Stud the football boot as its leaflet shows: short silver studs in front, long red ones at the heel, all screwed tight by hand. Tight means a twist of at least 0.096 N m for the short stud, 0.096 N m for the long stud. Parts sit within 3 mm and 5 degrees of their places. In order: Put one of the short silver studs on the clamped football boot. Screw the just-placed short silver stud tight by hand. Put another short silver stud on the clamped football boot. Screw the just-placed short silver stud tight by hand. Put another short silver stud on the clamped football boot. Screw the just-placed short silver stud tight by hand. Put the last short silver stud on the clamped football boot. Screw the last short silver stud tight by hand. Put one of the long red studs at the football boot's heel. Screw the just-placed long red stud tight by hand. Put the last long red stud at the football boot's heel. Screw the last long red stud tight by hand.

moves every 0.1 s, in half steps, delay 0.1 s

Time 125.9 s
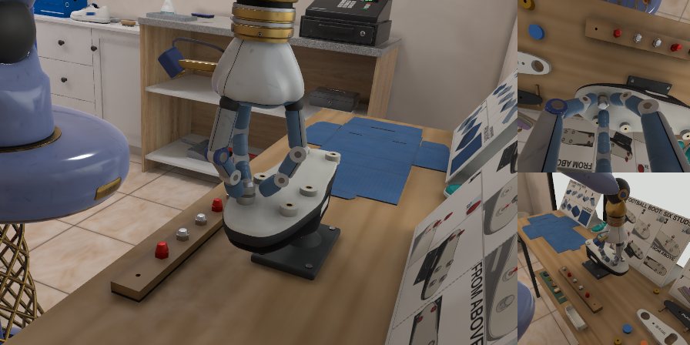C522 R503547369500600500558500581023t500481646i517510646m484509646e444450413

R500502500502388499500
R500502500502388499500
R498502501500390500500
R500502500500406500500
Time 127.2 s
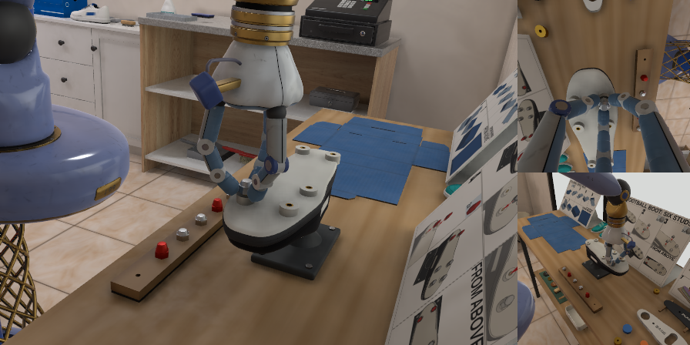C522 R503548369500600500448500585015t500485647i514508647m487507647e440451407

Rt500501499i497498499m502499499
Rt500504497i492496496m506497496
Rt500506497i490495495m507496495
R500500500498518501500m507496496
R500500500498560501500t500505498
R498500501500596500500
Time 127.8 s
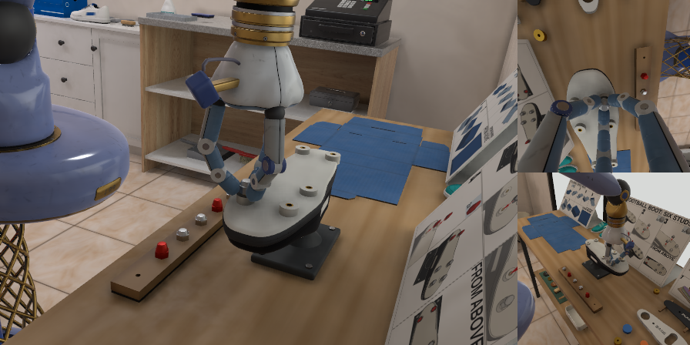C522 R503548369500600500458500591013t500486646i513508646m488507646e440451407

R500498503500610500500t500506497i491495496m508495496
R501498502498610501500t500507496i490495495
R501500502498612501500t500508496i489495495m510495495
R501500502498612501500e513500523
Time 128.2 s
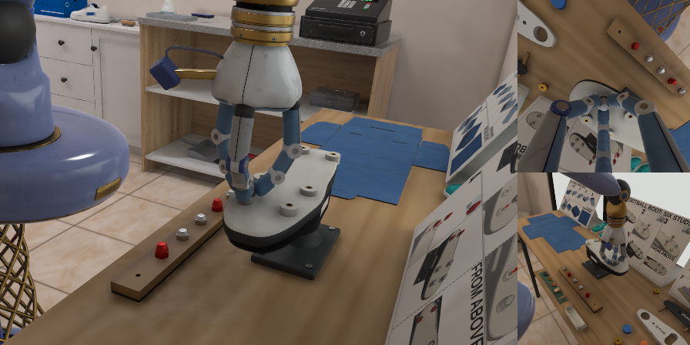C522 R503548369500600500536500593012t500486646i513507646m488506646e442451410

R501498502498612501500
R501498502500612500500t500509496i490495495
R500498503499612498500
R500498503498612501500
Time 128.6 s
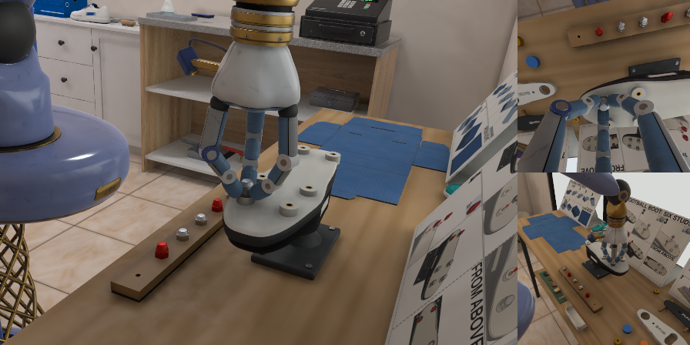C522 R503548369500600500594500535012t500486646i513507646m488506646e445451414

R501498502498612501500
R501500502500612500500
R501500502500612500500
R503498503500612500500
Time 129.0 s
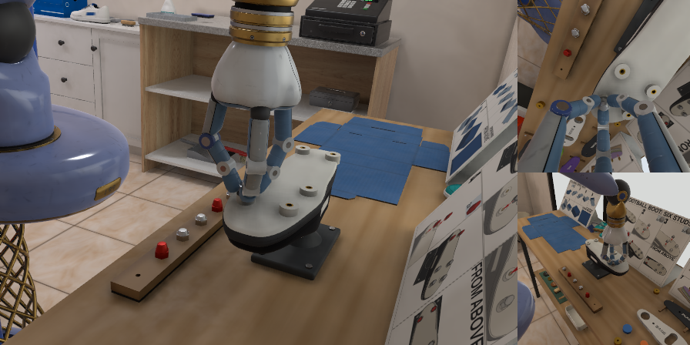C522 R503548369500600500589500454012t500486646i512507646m488506646e447451417

R503498503498610501500e517506525
R501500502498610501500
R503500500497612500500
R503498500499612498500
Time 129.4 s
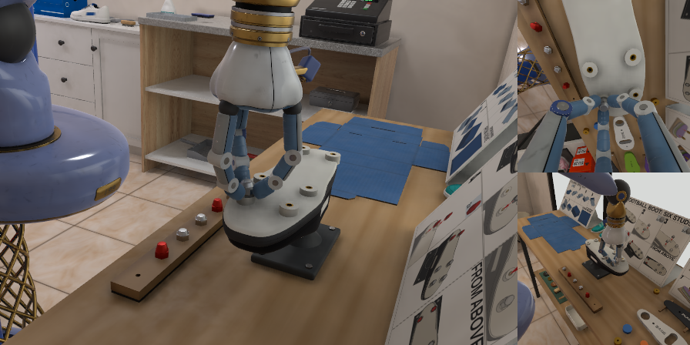C522 R503548369499600500525500403012t500486646i512507646m488506646e451452422

R503498500500612500500
R503500500498612501500
R503500500498612501500
R501498502497612500500t500507496i492493495m511494494
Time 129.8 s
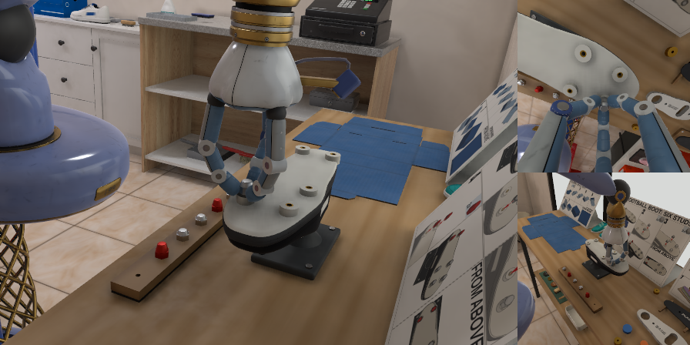C522 R503548369500600500445500416012t500487646i512508646m488507646e454454426

R503500500497612500500e523514528
R503500500500612500500
R503498500500612500500
R502500499498610501500
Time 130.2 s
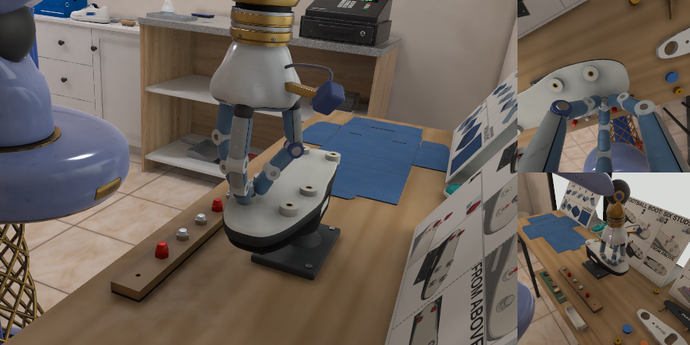C522 R503548369500600500401500486012t500487645i513508646m488507646e459457431

R500500500498610501500
R500498500500612500500
R500500500500614500500t500507497i489494494e530530527
R502500499498594501500e531534529
